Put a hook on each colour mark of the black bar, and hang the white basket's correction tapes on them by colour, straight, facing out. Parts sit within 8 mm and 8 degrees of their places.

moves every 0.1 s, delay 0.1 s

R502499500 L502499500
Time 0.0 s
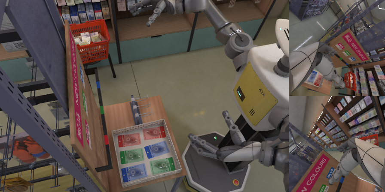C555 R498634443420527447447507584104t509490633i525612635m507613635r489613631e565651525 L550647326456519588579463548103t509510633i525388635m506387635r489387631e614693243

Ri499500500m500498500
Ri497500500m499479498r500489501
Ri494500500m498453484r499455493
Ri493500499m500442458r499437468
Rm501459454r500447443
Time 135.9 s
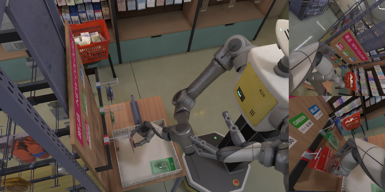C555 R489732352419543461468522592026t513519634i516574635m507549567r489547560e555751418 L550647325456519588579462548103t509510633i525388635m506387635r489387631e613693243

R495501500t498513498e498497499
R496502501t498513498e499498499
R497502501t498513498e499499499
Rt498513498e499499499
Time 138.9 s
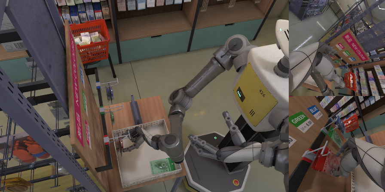C555 R477736350412537471477519595038t512512634i516584636m507548571r489546563e551745415 L550647325456518588579462548103t509510633i525388635m506387635r489387631e613693243

Rt500502500m500500506r500499506
Rt500503500m500499506r500499505
R505499502r500499504
R511499504
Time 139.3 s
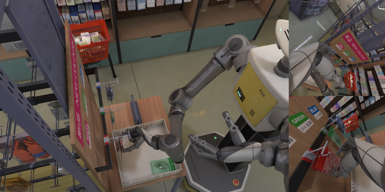C555 R478735350412537471477519595038t512513634i516588635m507547579r489544570e551745415 L550647325456518588579462548103t509510633i525388635m506387635r489387631e614693243

R517499506m500500501
R522499508500499501500e511512503
R520500507503497501500e511513504
R512502505506495501500e510511506
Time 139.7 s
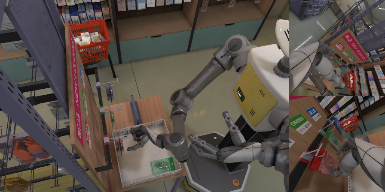C555 R485735352412537470475519595037t512514634i516588635m507547580r489544571e555750417 L550647325456518588579462548103t509510633i525388635m506387635r489387631e613693243

R507504503509492502500e509511509
R507506502512489503500e509513513
R509509502513488504500e511516515
R510510502513487504500e508513519
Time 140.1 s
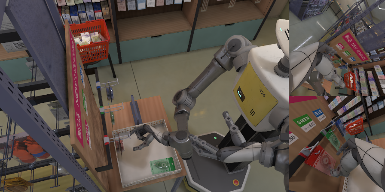C555 R489738352416540464462503592037t512514634i516588635m507547580r489544571e559756422 L550647325456518588579462548103t509510633i525388635m506387635r489387631e613693243

R511510502513487503500e501508522
R511511502513487503500e496504524
R511512501513487503500e495503524
R511513501513488503500e495501524
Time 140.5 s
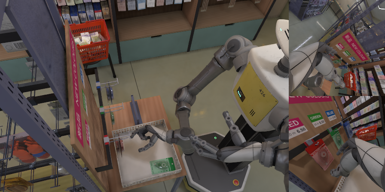C555 R493743352421544456445483582037t512514634i516588635m507547580r489544571e559759433 L550647325456518588579462548103t509510633i525388635m506387635r489387631e614693243

R511513501513487503500
R511513501513487503500
R511513501513487503500
R511513500513487503500
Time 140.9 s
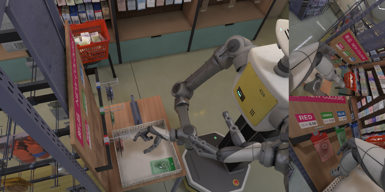C555 R498750352428550452433466565037t512514634i516588635m507547580r489544571e557759443 L550647325456518588579462548103t509510633i525388635m506387635r489387631e614693243

R511513500513487503500
R511514500513488503500e490493520
R511514500513488503500
R511513500513487502500
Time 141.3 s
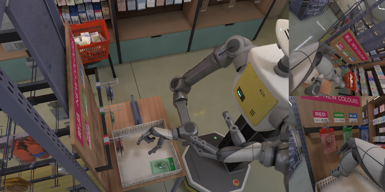C555 R503756351434556450425451544037t512514634i516588635m507547580r489544571e554757452 L550647325456518588579462548103t509510633i525388635m506387635r489387631e614693243

R511513500513487502500
R511514500513487503500
R512515500513487503500e489489515
R512514500513487503500e488487513
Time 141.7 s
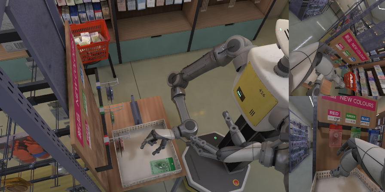C555 R508763350442564450421442518037t512514634i516588635m507547580r489544571e550753459 L550647325456518588579462548103t509510633i525388635m506387635r489387631e614693243

R511514500514487502500
R511515499514487502500
R512514499513487503500
R512515499513488503500
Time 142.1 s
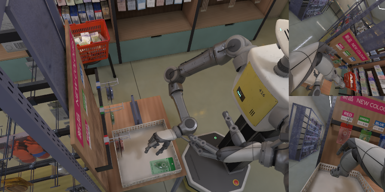C555 R513770350448572454423437490037t512514634i516588635m507547580r489544571e546748463 L550647325456518588579462548103t509510633i525388635m506387635r489387631e614693243

R512515499513488502500e488486504
R511515499513487502500
R511515499514487502500
R511515499514487502500
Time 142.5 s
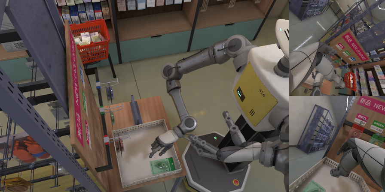C555 R518777349453579460430439464037t512514634i516588635m507547580r489544571e542743464 L550647325456518588579462548103t509510633i525388635m506387635r489387631e614693243

R512515499514488503500
R512514499513488503500e488484496
R512515500513488502500
R512515501514487503500
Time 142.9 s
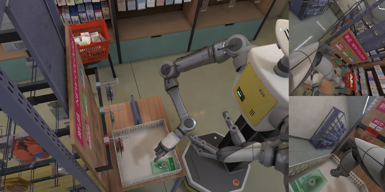C555 R523784348456584468441446440037t512514634i516588635m507547580r489544571e537737463 L550647325456518588579462548103t509510633i525388635m506387635r489387631e614693243

R512515500514487503500
R511514500513487503500
R511513500513487503500e488483489
R510513500513487503500e487481487
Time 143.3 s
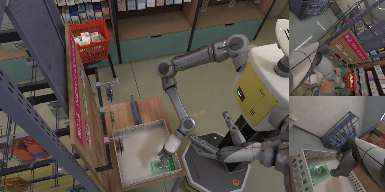C555 R527792348457587478457458420037t512514634i516588635m507547580r489544571e533731460 L550647325456518588579462548103t509510633i525388635m506387635r489387631e614693243

R509513499513487502500e488482485
R508512499513487502500e489482484
R507511500513488502500e489481482
R506511500513488503500e489479480
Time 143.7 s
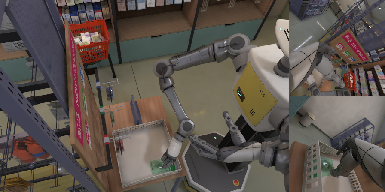C555 R531798348456589487476474407037t512514634i516588635m507547580r489544571e528724453 L550647325456518588579462548103t509510633i525388635m506387635r489387631e614693243

R505510500513488503500e490479479
R503507500512489502500
R502505500510491501500
R501503500507494501500
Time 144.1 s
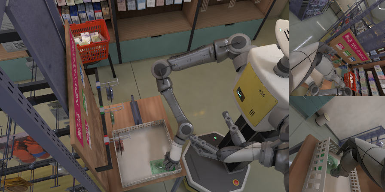C555 R532802348454589495493491401037t512514634i516588635m507547580r489544571e525716445 L550647325456518588579462548103t509510633i525388635m506387635r489387631e614693243

R501501501504497501500
hold
hold
hold
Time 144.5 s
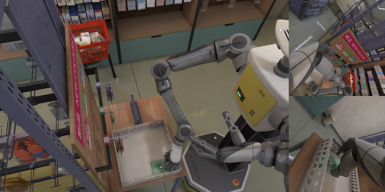C555 R532803348453588498497496400037t512514634i516588635m507547580r489544571e524714443 L550647325456519588579462548103t509510633i525388635m506387635r489387631e614693243

R498506501500500499500
R496512501
R495514501
R495512501
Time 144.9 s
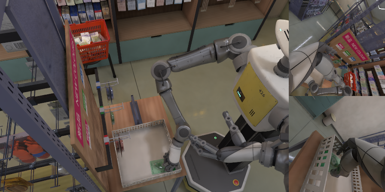C555 R530808348454589498497497400037t512514634i516588635m507547580r489544571e525717443 L550647325456519588579462548103t509510633i525388635m506387635r489387631e614693243

R497507501
hold
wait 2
Rt500501500i500496500
R500499501t500502500i500495500
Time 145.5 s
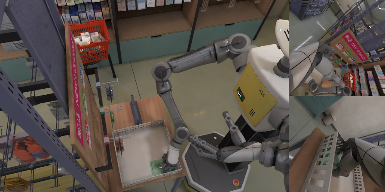C555 R530809348454589498497496400037t512514634i516588635m507547580r489544571e526718444 L550647325456518588579462548103t509510633i525388635m506387635r489387631e614693243

Ri500495500
Rt500502500i500495500
Rt500502500i500495500
Rt500502500i500495500
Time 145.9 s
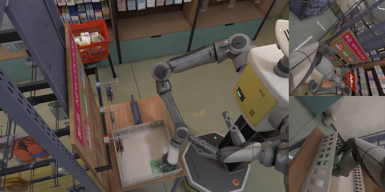C555 R529809348454589498497496400032t513516634i516581636m507547580r489544571e526718444 L550647325456519588579462548103t509510633i525388635m506387635r489387631e614693243

Rt500503500i500494500
Rt501504500i500494500
Rt501504500i500494500
Ri500497499
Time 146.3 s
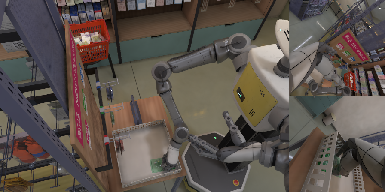C555 R529809348454589498497496400028t513518634i516576636m507547580r489544571e526718444 L550647325456518588579462548103t509510633i525388635m506387635r489387631e614693243

Rt500508499i501493498m500500498r500500498
Rt501512498i502489497m500500496r500500497
R499495502t501512498r500500497
R498489502t501513498i502488498m500500497r500500497e496489500
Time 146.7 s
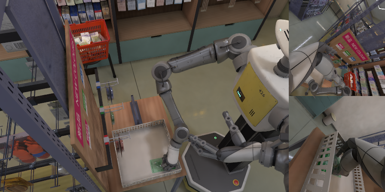C555 R529808348454589498497496400026t513519634i517575635m507547577r489544569e526718444 L550647325456518588579462548103t509510633i525388635m506387635r489387631e614693243

R496482503t501512498m500500497r500500497e494483500
R495475504t501512498i501488497m500500497r500500497e492477503
R495475504499500499500t501512498m500500497r500500497e493480505
R496481504498502499500t501512498m500500497r500501497
